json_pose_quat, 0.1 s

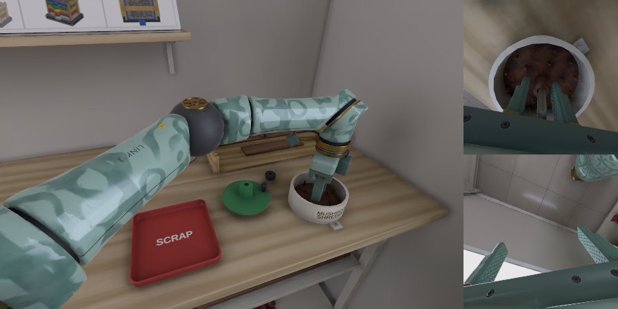R 207 -580 1108, 0 0 -100, 0 100 0, 110. L 641 125 922, 0 0 -100, 100 4 0, 33. Base. Head 37 33. Camera 179 53 1298, 67 50 -54, 60 -80 0
{"right": {"position": [0.207, -0.580, 1.108], "rotation": [0.000, 0.000, -1.000, 0.001], "gripper": 0.110}, "left": {"position": [0.641, 0.125, 0.922], "rotation": [0.002, 0.693, 0.721, 0.000], "gripper": 0.033}, "base": [0.000, 0.000, 0.000], "head": [0.639, 0.572]}

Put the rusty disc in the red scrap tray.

{"left": {"gripper": 0.000}}
